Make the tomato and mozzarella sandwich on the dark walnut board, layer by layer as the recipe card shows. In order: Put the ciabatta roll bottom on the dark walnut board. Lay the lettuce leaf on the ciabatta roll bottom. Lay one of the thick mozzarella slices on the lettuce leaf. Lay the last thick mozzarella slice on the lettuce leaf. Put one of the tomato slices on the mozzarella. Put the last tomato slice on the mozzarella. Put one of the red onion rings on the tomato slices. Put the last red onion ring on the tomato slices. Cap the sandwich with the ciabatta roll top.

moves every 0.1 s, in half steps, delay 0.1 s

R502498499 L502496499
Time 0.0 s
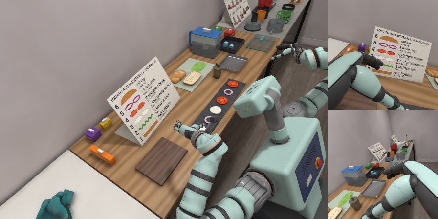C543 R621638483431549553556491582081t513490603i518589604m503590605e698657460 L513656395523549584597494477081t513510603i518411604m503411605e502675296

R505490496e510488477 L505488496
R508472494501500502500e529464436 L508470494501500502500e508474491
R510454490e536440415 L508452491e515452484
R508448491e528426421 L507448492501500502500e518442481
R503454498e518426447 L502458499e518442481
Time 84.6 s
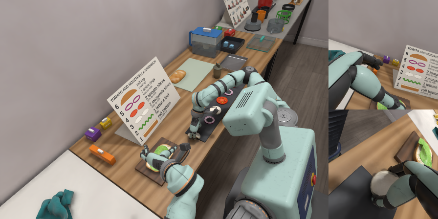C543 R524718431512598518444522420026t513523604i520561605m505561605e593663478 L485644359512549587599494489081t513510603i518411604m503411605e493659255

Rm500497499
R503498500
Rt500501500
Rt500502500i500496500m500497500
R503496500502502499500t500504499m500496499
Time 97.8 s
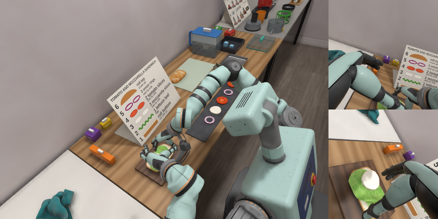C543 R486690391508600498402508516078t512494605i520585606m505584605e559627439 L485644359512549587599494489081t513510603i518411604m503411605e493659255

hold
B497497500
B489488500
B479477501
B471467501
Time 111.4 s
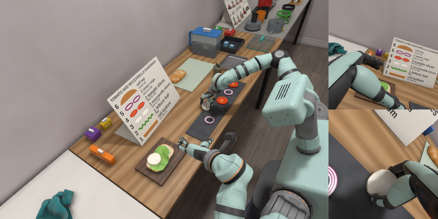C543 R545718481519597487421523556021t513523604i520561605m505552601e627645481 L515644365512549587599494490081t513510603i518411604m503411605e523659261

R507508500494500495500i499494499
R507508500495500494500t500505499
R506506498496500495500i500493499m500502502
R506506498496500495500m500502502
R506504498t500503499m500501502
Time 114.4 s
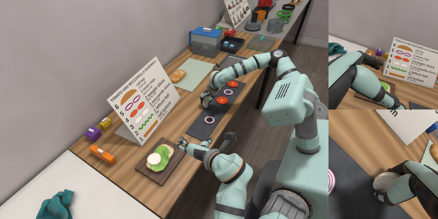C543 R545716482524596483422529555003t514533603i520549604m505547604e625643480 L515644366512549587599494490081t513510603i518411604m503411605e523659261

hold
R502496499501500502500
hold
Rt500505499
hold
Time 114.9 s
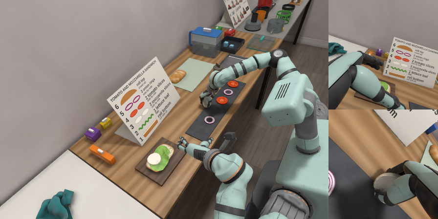C543 R545715482523596483422528555002t514533603i520549604m505546604e625643480 L515644366512549587599494490081t513510603i518411604m503411605e523659261

Ri499497500
Rm500497499
Rt500506498
R500498500i500496499m500496499
R500498500499500498500
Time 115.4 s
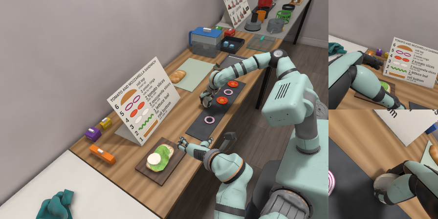C543 R545716482523596483422528555001t514533603i519548605m505546604e625643480 L515644366512549587599494490081t513510603i518411604m503411605e523659261

hold
Rt500507498
Rm500496498
hold
Ri499496499
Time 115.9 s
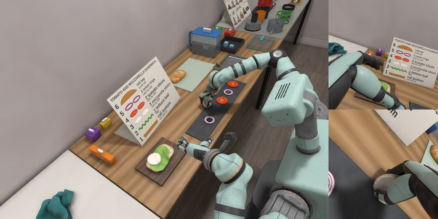C543 R544716482524596483422529555000t514534603i520548605m506546605e624643480 L515644366512549587599494490081t513510603i518411604m503411605e523659261

Rt500506498i499497499
R503494500499500498500t500505499m499497499
R503492500498500494500t499504499i500498499
R500492500494500489500
R498494501492500489500
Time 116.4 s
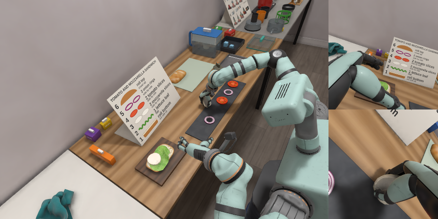C543 R545715482527594482423533555001t514533604i520547605m505545605e623643479 L515644366512549587599494490081t513510603i518411604m503411605e523659261

R500494500496500495500t500504499
R502492499501500502500t500503499
R503490500504500505500
R502492499504500505500
R502492499504500505500i500499500m500498499
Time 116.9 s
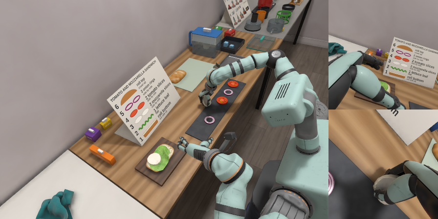C543 R544714482529594480424535554001t514532604i520547604m505545605e622643479 L515644366512549587599494490081t513510603i518411604m503411605e523659261

R502490499504500505500
R502478499
R503466500501500502500
R502458499
R499454496
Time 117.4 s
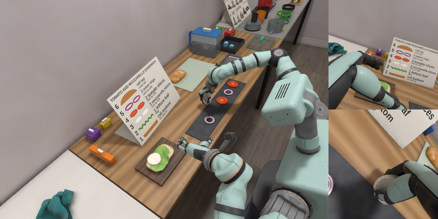C543 R544709482526595482423531555002t514532604i520548605m505546605e624642479 L515644366512549587599494490081t513510603i518411604m503411605e523659261

R493456488
R484462472
R468468451
R455474434501498502500e447480472
R447478420e439478466
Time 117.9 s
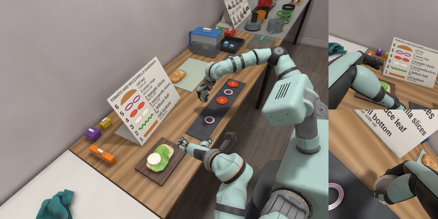C543 R538699474526595483422531555001t514532604i520548605m505546605e621637476 L515644366512549587599494490081t513510603i518411604m503411605e523659261

R442480413501498502500e433482460
R441478412
R442480413500498503500
R447480420
R453482428
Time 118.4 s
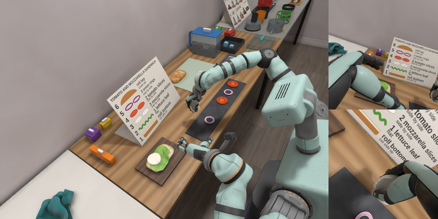C543 R522694451525595484421530554001t514532604i520548605m505546605e604632465 L515644366512549587599494490081t513510603i518411604m503411605e523658261

R465486444
R478490464501498502500
R491492484
R499496496500500503500
hold
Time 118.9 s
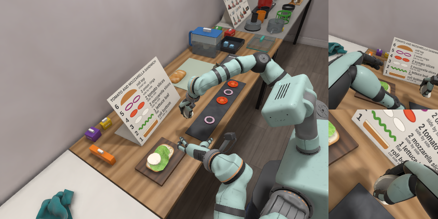C543 R514692440525596484421529553001t514532604i520548605m505546605e594631456 L515644365512549587599494490081t513510603i518411604m503411605e523658261

hold
hold
hold
R504496502
R507496502
hold
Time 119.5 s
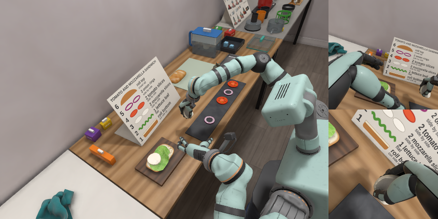C543 R514692440524596484420529553001t514532604i520548605m505546605e594631456 L515644365512549587599494490081t513510603i518411604m503411605e523659261

hold
hold
B500503500
B500514500
B500528499
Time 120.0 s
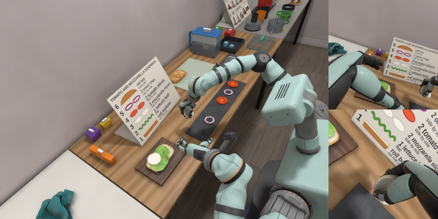C543 R515692440524596484420529553001t514532604i520548605m505546605e594631456 L515644365512549587599494490081t513510603i518411604m503411605e523659261

B500540499
B499550499
B499557499
R502496499 B500559499
B500556499
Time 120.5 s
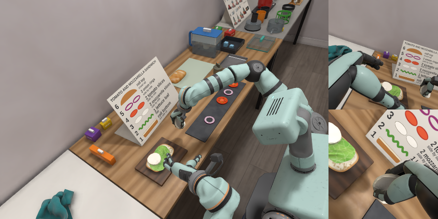C543 R502692421524596484421529553001t514532604i520548605m505546605e582631437 L502644347512549587599494489081t513510603i518411604m503411605e510659242

B499550499
B499540499
R508496504 B500527500
B500513500
hold
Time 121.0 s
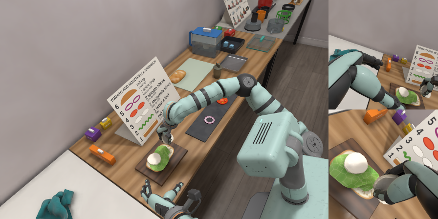C543 R488692401524596484421529554001t514532604i520548605m505546605e568631418 L488644326512548587599494489081t513510603i518411604m503411605e496658223

hold
hold
hold
hold
hold
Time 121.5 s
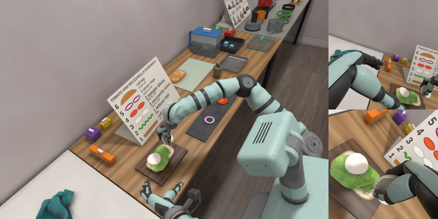C543 R488692401524596484421529554001t514532604i520548605m505546605e567631417 L488644327512549586599494489081t513510603i518411604m503411605e495659222

hold
hold
hold
R500512497
R502526496
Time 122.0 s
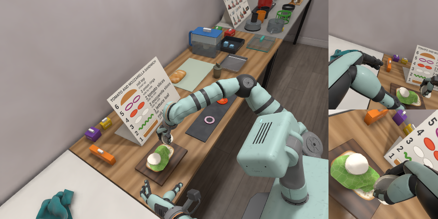C543 R488692401524596484421529554001t514532604i520548605m505546605e568631417 L488644327512549586599494489081t513510603i518411604m503411605e495658222

R502536496
R499542496
R499538496498500497500
R500526497495500494500
R498520501493500490500
